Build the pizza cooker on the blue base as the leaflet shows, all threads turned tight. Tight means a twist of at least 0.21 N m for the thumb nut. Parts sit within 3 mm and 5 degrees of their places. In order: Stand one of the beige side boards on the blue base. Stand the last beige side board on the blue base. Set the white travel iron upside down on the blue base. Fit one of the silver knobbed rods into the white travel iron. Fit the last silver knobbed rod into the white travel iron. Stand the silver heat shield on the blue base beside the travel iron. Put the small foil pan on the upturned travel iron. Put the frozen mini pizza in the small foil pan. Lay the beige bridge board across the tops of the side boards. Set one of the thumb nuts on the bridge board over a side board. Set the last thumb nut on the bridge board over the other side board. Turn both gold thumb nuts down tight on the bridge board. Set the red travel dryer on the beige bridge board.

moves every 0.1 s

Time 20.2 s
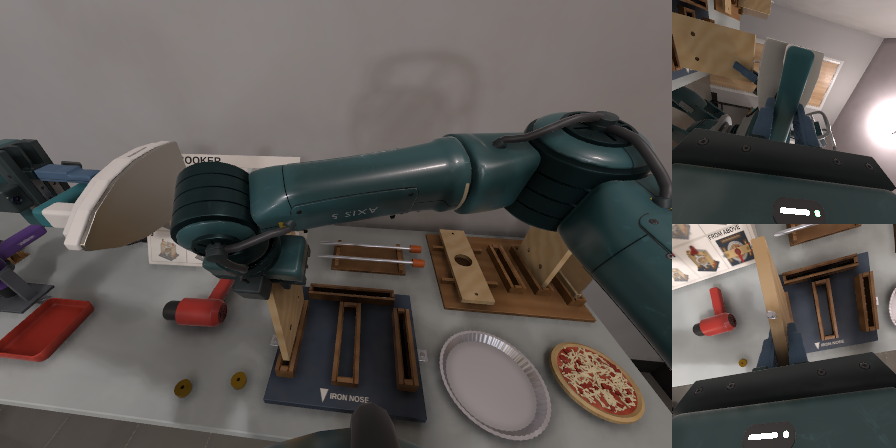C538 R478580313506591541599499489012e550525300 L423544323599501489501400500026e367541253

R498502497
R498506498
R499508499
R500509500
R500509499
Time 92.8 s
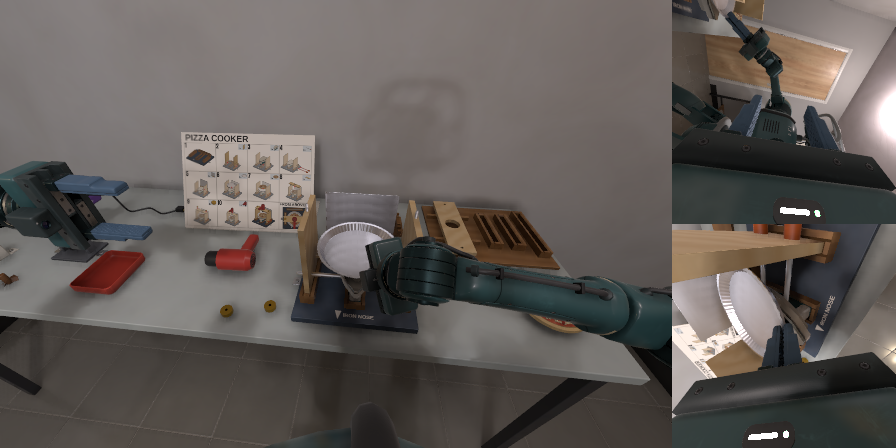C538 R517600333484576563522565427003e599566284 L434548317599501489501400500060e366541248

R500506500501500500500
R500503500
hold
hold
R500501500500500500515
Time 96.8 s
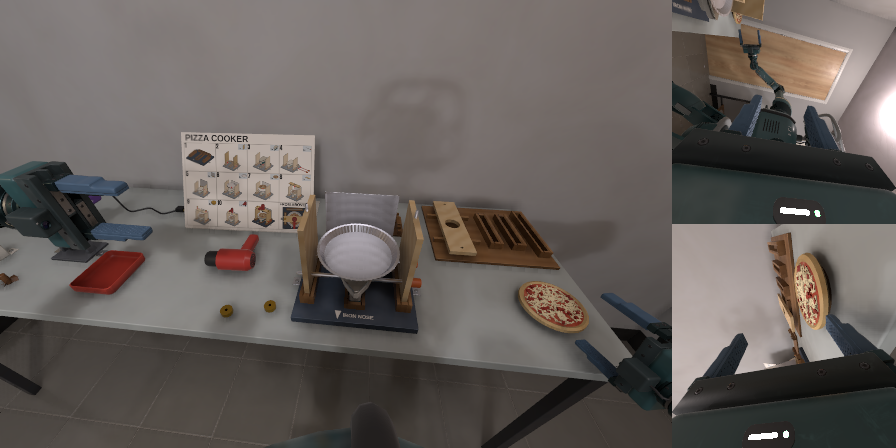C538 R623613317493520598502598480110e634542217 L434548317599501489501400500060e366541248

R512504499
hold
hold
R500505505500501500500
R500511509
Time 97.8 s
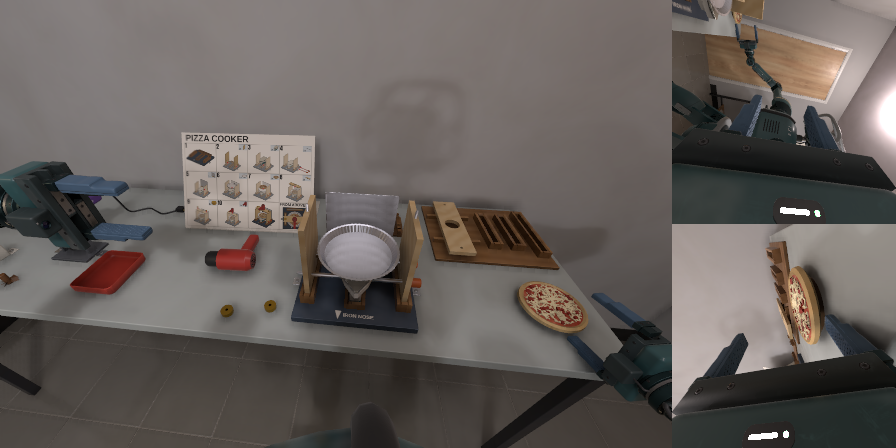C538 R625618323494519598502598481109e634549222 L434548317599501489501400500060e366541248

R499502514
hold
R499502506
hold
hold
R499503503501500500460
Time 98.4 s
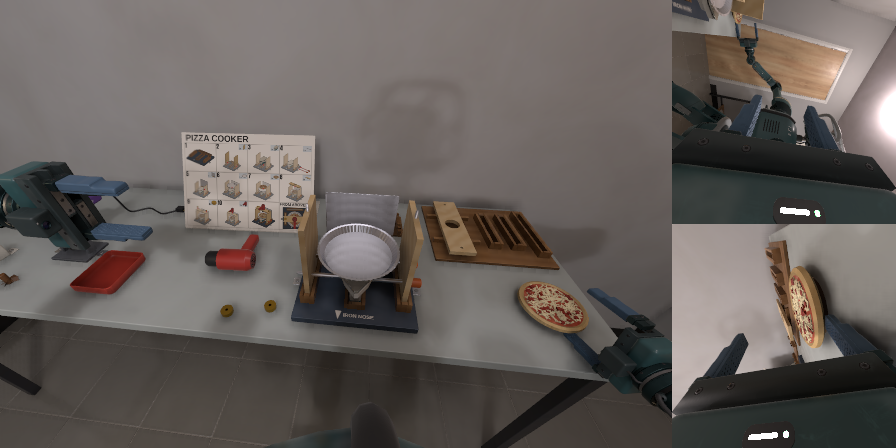C538 R625618325494519598502598481109e634551223 L434548317599501489501400500060e366541248

R499504503500500500460
R500504502500500500460
R500502499500500500460
R500504497499500500460
R500505498499500500460
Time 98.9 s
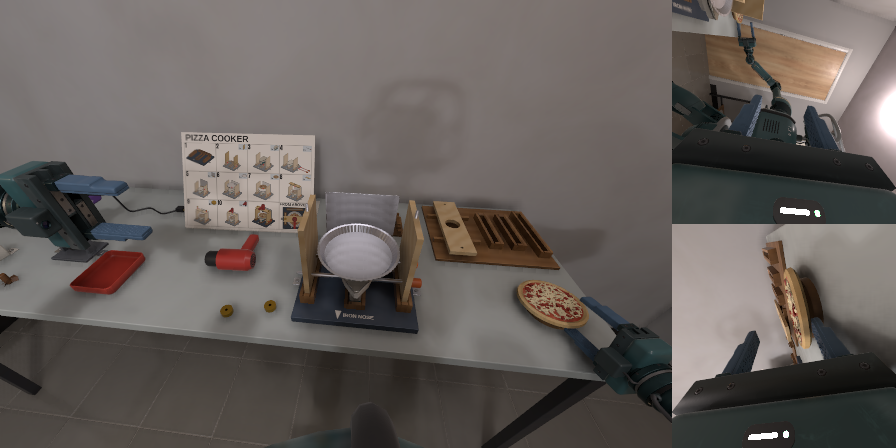C538 R625620325494520598502598480069e634552223 L434548317599501489501400500060e366541248

R500505498499500500460
R500505498499500500460
R500505498499500500460
R500505498499500500466
R500505498e500499502
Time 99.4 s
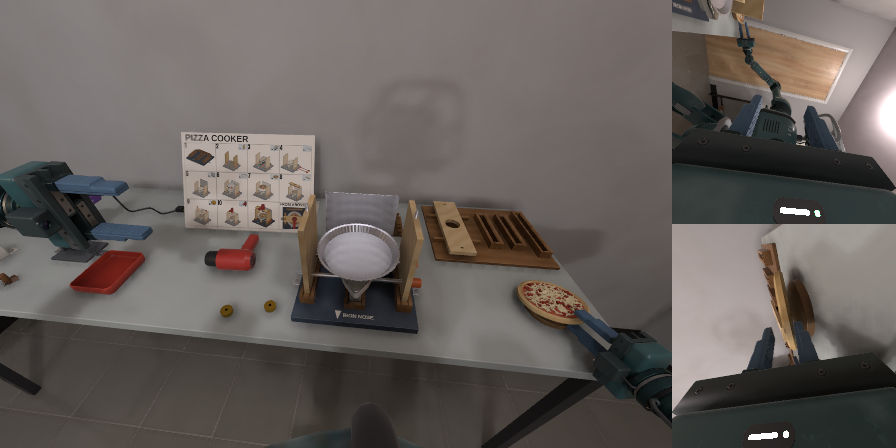C538 R625623324494522597502598478024e634552224 L434548317599501489501400500060e366541248

R500504498499500500500e500499502
Re500500501
R500502499
hold
hold
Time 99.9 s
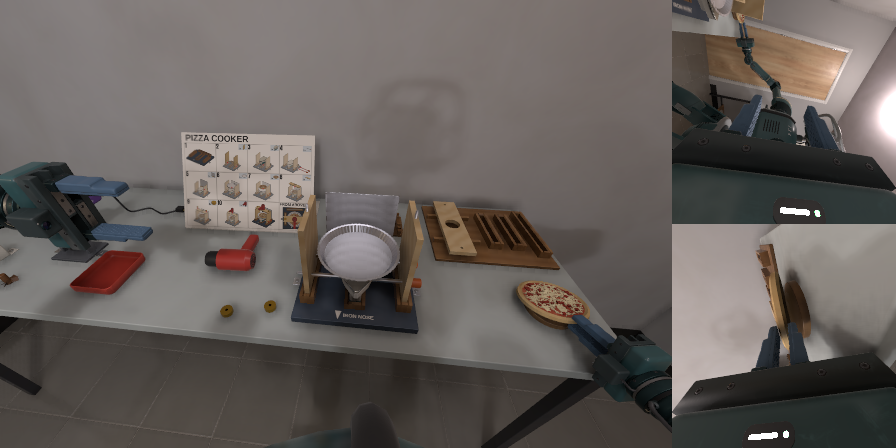C538 R625624323494522597502598478014e634553224 L434549317599501489501400500060e366541248

hold
hold
R500489500
R498477501
R490461506500499499500
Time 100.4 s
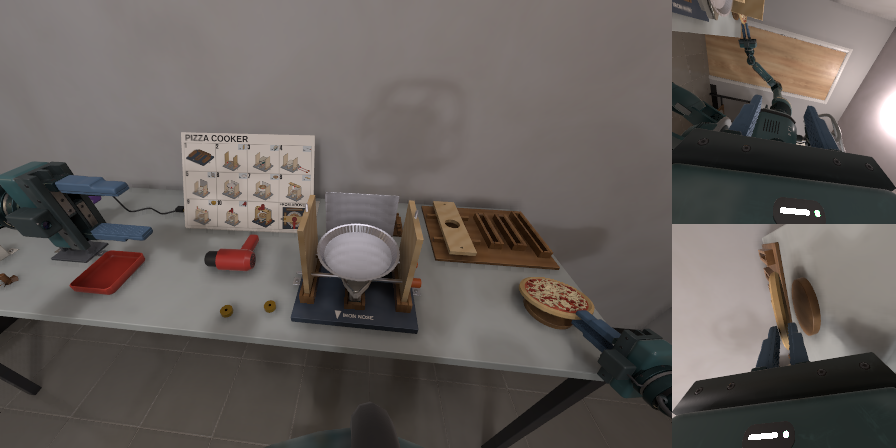C538 R624618324494524597502597476013e634550222 L434548317599501489501400500060e366541248

R479455510
R473451513501498500500
R470452514
R469452514
R469453514501499500500
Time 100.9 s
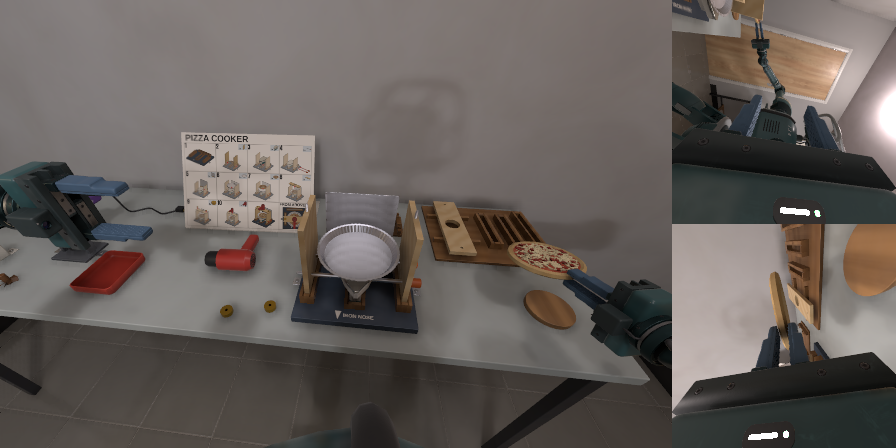C538 R610594331492524597502597477013e634541217 L434548317599501489501400500060e366541248

R469453514501498500500
R469453515501498500500
R468453514
R466455513500498500500
R465456512
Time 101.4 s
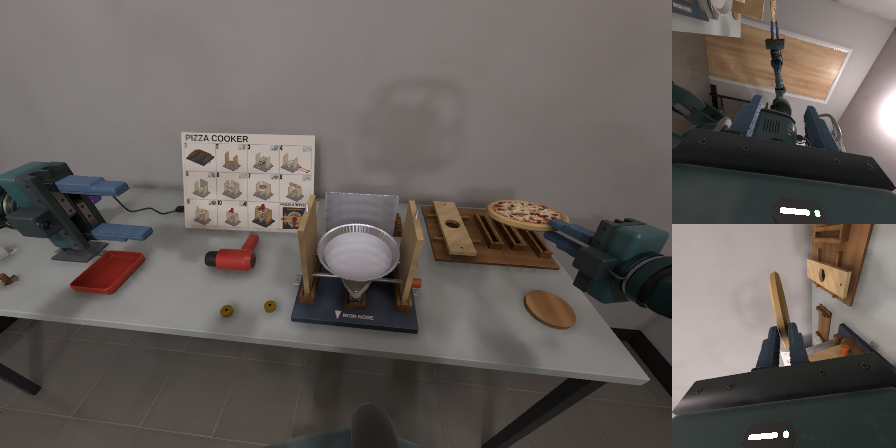C538 R593570338489523597503597477013e634541219 L434548317599501489501400500060e366541248

R464456510
R462457508501498500500
R461458507e498508533
R460459507500498500500
R459460506
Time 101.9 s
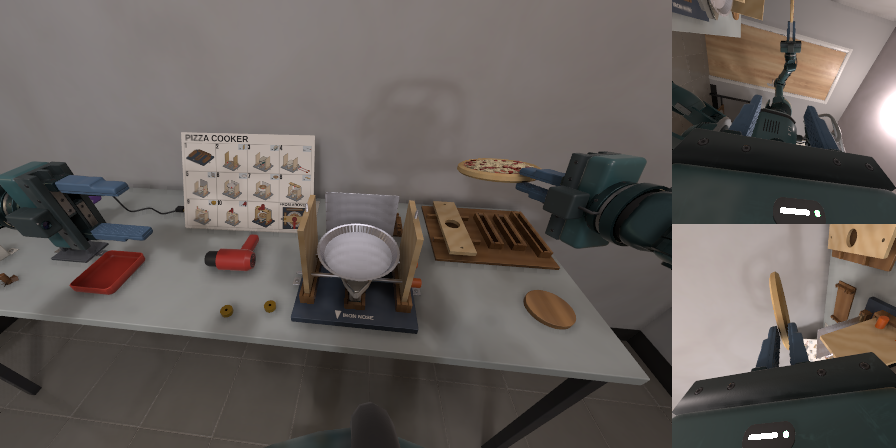C538 R573548342487524596504597477013e634546235 L434548317599501489501400500060e366541248

R458462504501498500500
R457461503
R457462502501498500500
R455464502e476488553
R452469502500498501500e471484552
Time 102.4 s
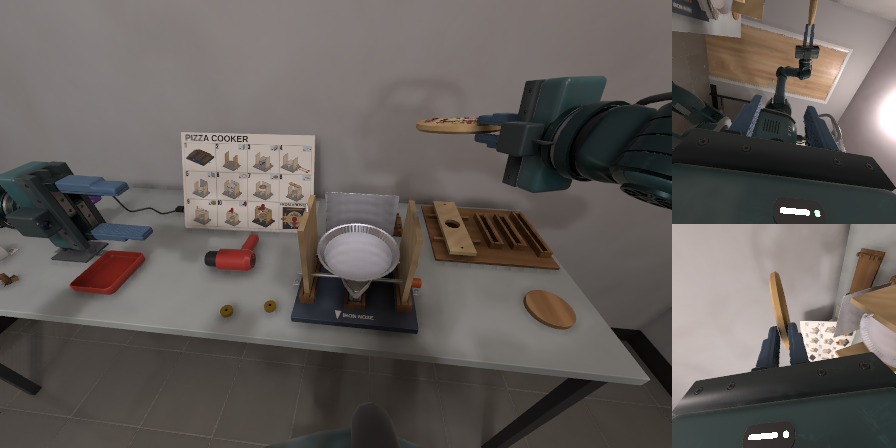C538 R550529344484523596504597477013e625545262 L434548317599501489501400500060e366541248

R450478501
R450498499501498500500
R454518497501497500500
R465537496
R476549496500498500500
